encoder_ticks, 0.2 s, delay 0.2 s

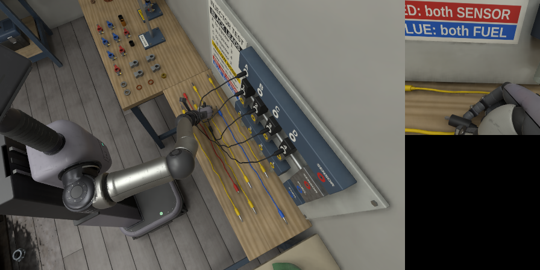R joints 93 13 50 92 17 42 -8, 563 98 842, 23 66 -71, 92 -38 -5, 3, tips 13 28 104, 13 49 105, 5 37 56, -8 34 50. Torso joints 782. Base. Camera 375 -426 1819, 10 38 -92, 89 -45 -8
3103,2201,2616,3092,2238,2531,1957,3,13,28,104,13,49,105,5,37,56,-8,34,50,782,0,0,2048

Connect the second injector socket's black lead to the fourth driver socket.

3192,2418,2596,3401,2225,2680,1998,0,15,41,100,16,36,100,5,38,52,-8,35,48,784,0,0,2048
